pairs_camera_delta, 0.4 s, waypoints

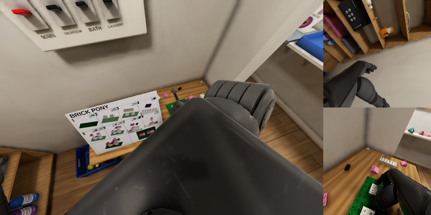R 152 -22 776, -15 10 98, 93 -32 17, 14, tips 16 27 124, 17 66 125, 7 45 63, -10 43 56, -22 42 50. L -634 74 309, -52 -81 27, 81 -57 -15, 96, tips 15 12 123, 21 -106 124, 4 -106 125, -13 -107 122, -28 -104 102. Base. Head -44 62. Camera 1438, 0 -47 -88

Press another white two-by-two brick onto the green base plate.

R: position x=-1 y=+3 z=+5 rotation rx=-0.9 ry=-0.1 rz=-0.2 grip=+1 thumb thumb_x=+0 thumb_y=-1 thumb_z=+0 index index_x=+0 index_y=+1 index_z=+0 middle middle_x=+0 middle_y=-1 middle_z=+0 ring ring_x=+0 ring_y=+0 ring_z=+0 little little_x=+0 little_y=+0 little_z=+0 | L: position x=+0 y=-1 z=+1 rotation rx=-0.2 ry=+0.0 rz=+0.0 | base forward=+0 left=+0 turn_left=+0.0 | head pan=+0.1 tilt=-0.1
